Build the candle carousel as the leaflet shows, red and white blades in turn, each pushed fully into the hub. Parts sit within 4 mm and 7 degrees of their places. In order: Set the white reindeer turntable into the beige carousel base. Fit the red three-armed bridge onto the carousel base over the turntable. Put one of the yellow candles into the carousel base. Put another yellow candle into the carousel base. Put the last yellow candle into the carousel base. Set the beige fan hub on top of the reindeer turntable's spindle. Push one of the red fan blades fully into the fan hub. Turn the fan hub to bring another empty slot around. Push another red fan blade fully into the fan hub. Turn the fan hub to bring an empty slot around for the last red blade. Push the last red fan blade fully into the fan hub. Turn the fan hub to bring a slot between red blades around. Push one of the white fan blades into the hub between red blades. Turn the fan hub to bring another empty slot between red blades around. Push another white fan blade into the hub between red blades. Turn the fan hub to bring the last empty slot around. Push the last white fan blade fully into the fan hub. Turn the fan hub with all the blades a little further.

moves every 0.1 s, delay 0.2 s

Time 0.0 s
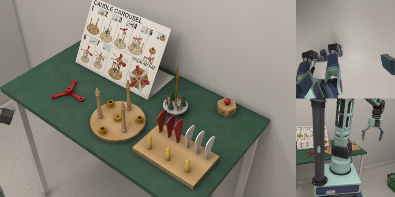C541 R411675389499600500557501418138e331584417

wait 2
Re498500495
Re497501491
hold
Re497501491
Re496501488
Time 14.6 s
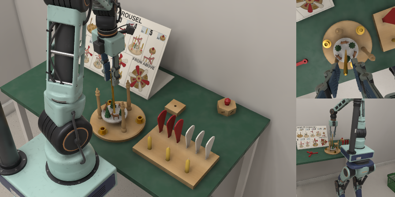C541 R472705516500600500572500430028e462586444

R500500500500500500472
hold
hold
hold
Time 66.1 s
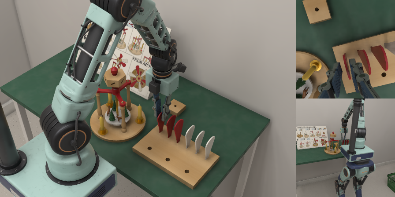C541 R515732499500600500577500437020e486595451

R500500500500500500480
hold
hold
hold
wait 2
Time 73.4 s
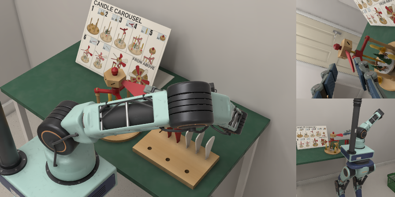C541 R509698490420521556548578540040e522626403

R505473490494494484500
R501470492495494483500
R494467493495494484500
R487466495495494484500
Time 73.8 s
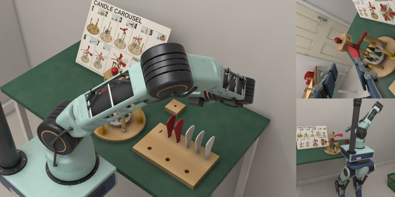C541 R511687486423543548562569538040e508607408

R480466499495494484500
R475468502495494485500
R470470505494494485500
R468475509494494485500
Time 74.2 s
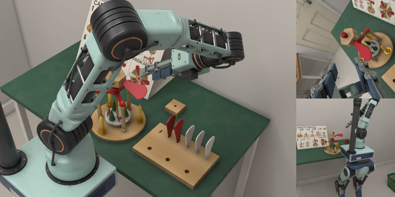C541 R501671485435567536576552539040e481590417

R466481513494493485500
R467489517495493484500
R469497521495494484500
R472507524494494485500e443514531
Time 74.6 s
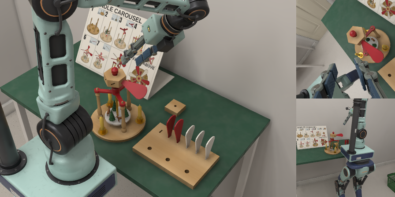C541 R489664491450583526583538542040e445585440

R477516528494494485500e454515523
R482524530495494484500e463514517
R486530530495494484500e469514515
R490532529495494484500e473515517
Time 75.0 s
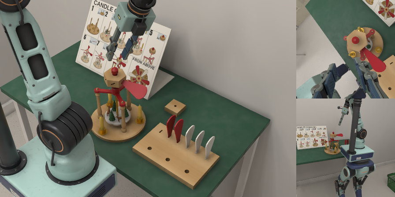C541 R479670503470594514586521547040e423591451

R494533527496495484500e473517518
R496530522497496487500e477517516
R498524515498497491500e484513513
R500516509499498494500
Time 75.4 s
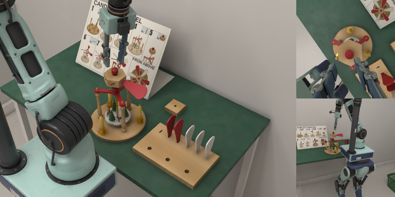C541 R475685515492600504585505553040e413598459

hold
R500502500
hold
hold
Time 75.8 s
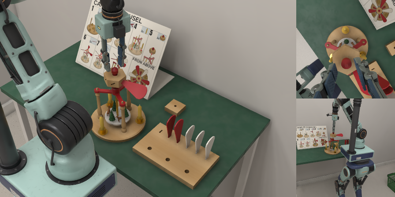C541 R475688516496600503584502554040e410600461

R500506501
R501513501
R501516501
R500515500
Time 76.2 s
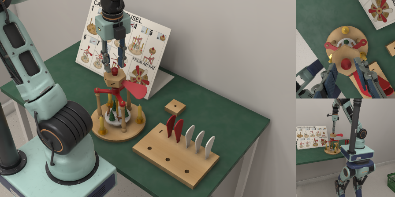C541 R475692516496600503584502554040e411600462

R500509499
hold
hold
R500499500500500500478
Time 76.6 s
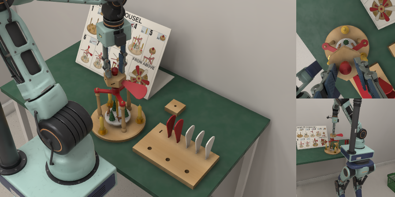C541 R475695516496600503584502554040e411600463

hold
hold
hold
hold
hold
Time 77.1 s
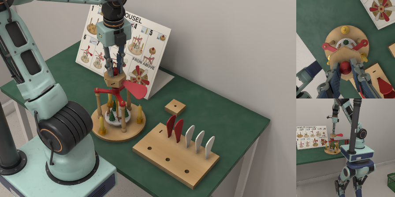C541 R476695516496600503584502554023e411600463

R500500501500502500500
R498499502498508498500e488510506
R497499502497516496500
R498499502497530497500
R500500500499542499500e480525519
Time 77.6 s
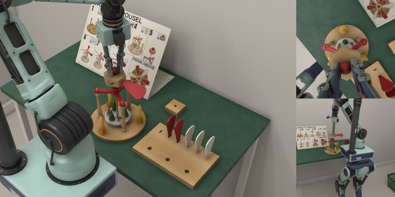C541 R475695517499600501590500543023e407604465

R501500500500546500500
R499500500500547500500e485525518
R500500499500547500500e487526519
R501500500500547500500
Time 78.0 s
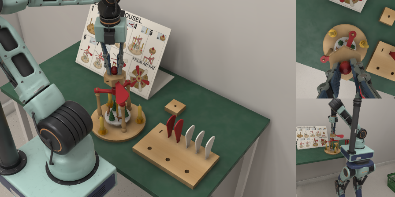C541 R475695517500600500597500476023e399615473

R500500500500547500500e492525517
R500500500500547500500
R500501500501546500500e494525516
R501501499501545500500
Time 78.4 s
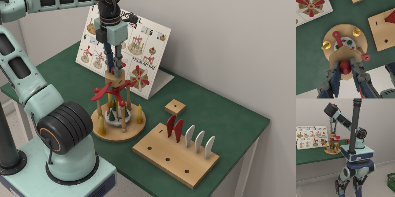C541 R475695517500600500551500414023e394626480

R501501500500536500500e498519512
R500501500500523500500
R500501500500511500500
hold
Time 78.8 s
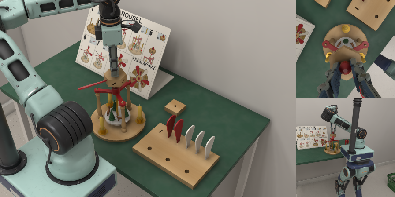C541 R475695517500600500508500400023e393634485

hold
R500501500500500500511
hold
hold
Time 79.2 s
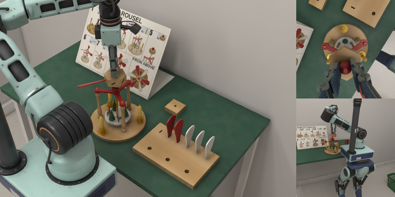C541 R475695517500600500505500400028e393635486

hold
hold
hold
R500491500
R500480500e503494499
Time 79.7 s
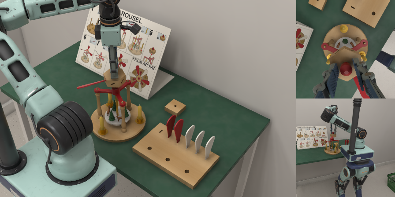C541 R475695517500600500505500400034e393635486

R502473499500499500500e506490499
R507472497500497500500e510486499
R517473492500493500500
R527476487500489500500
